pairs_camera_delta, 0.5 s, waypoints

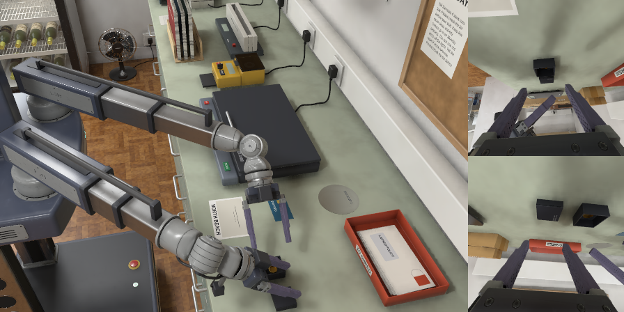R 127 281 1047, 76 35 55, -23 -64 73, 66. L 91 210 1134, 17 97 -14, 98 -15 17, 76. Camera 986, 0 -75 -66

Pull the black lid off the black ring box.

R: position x=+0 y=-35 z=-30 rotation rx=-0.3 ry=-0.8 rz=+0.8 | L: position x=+0 y=-35 z=-30 rotation rx=+1.2 ry=-0.1 rz=+0.2
